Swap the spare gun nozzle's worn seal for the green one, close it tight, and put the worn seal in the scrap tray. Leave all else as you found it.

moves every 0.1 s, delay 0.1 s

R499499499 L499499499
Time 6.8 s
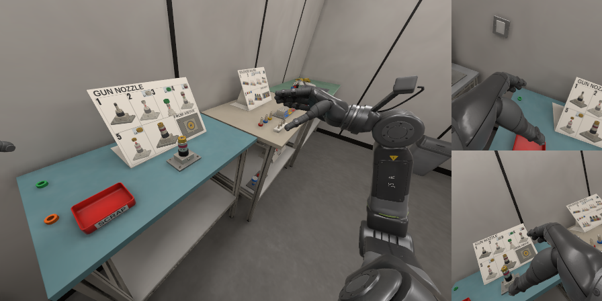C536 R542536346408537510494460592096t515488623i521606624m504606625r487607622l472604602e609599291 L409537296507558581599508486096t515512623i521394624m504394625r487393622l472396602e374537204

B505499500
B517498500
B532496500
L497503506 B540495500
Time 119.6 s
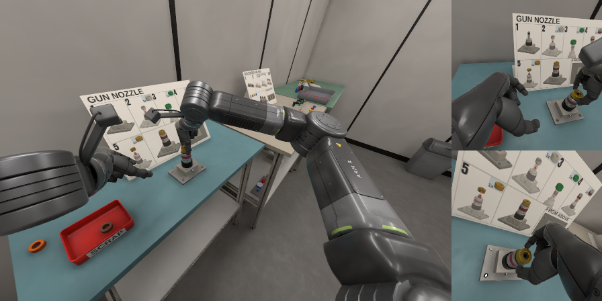C536 R471581358501600500443501582023t515520624i515574626m507543570r490541561l478540555e561545330 L450571320537574556583500445036t515488624i515419626m507457574r490460566l478460559e386547241

R500499499500445501500m499500503r500500502
R500499500500446501500m500500502r500500502
R500499500500445501500r500500502l501500502
R500499499500444501500r500500502
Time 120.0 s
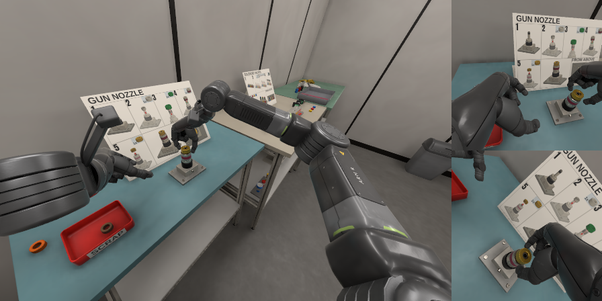C536 R471582359501600500403501522023t515520624i515574626m506543573r490540564l478540557e566552330 L450572321537574556583500445036t515488624i515419626m507457574r490460566l478460559e386547241

R499499499500442501500t500504500i499495500r500500502l501499503e460506505
R499499499500440500500t500505500
R499498498500447500500i500494500
R499498498500468500500t500504500i500493500
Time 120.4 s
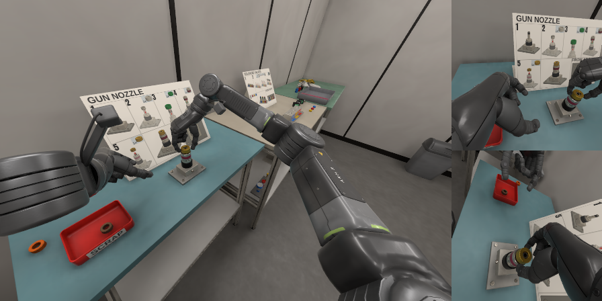C536 R471582359500600500414500449018t515524624i515570626m506543574r490540566l479539560e553554332 L450572320537574556583500445036t515488624i515419626m507457574r490460566l478460559e386547240

Rt500504500i500499499
R502499499501500500500t500503500i500495499
R502499499501511500500t501508498i502490497m500501498r500500498l500501498
R501499499500532500500t501513497i502485496m500500497r500500497l501500497e534502501
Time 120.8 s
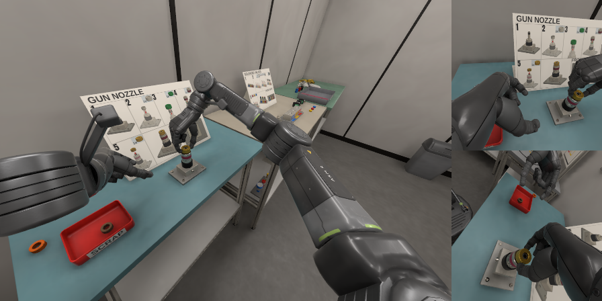C536 R471581359499600500424500435016t515525625i515568626m506543574r490540566l479539560e545554331 L450571320537574556583500445036t515488624i515419626m507457574r490460566l478460559e386547240

R501499499500550499500i502485496m500500497
R501499499500558500500t502514496i502485496m500500497r500500497l501500497
R501499499500558501500m500500497r500500497
R501499499500557501500m500500497l500500497e530486495
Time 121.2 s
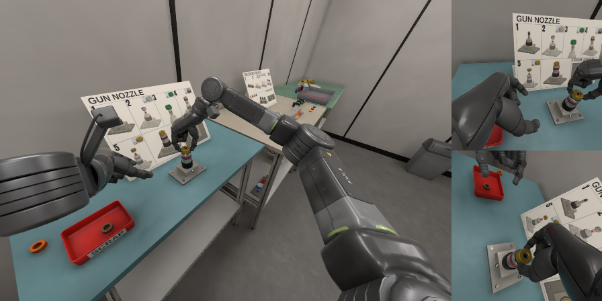C536 R471582359501600500400501491014t514526624i515567625m506544570r490540563l480539556e559554331 L450572320537574556583500445036t515488624i515419626m507457574r490460566l478460559e386547241

R500498499501554501500m500500497r500500497l500500498
R500499498501554500500
R500499498501554500500t502512497m500500497r500500497l500501498
R500499498500556500500
